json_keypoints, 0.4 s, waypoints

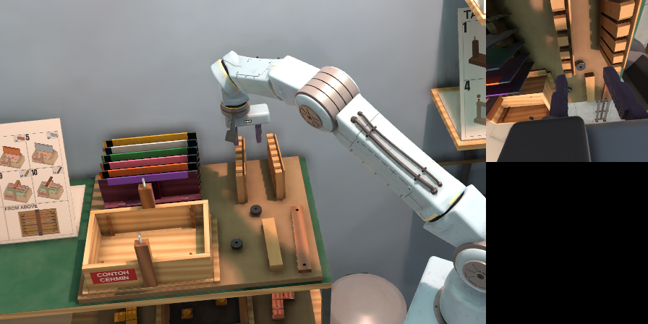R 692 -196 190, 0 0 -100, -82 -57 0, 44. Base. Camera 40 873 1218, 39 -64 -66, -88 -46 -7
{"arm": {"points": [692.5, -196.0, 310.3, 718.7, -177.3, 190.3, 666.1, -213.7, 190.3]}, "base": [0.0, 0.0, 0.000]}

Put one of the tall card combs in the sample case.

{"arm": {"points": [716.0, -211.9, 272.9, 744.9, -196.1, 153.1, 688.9, -227.1, 152.6]}}
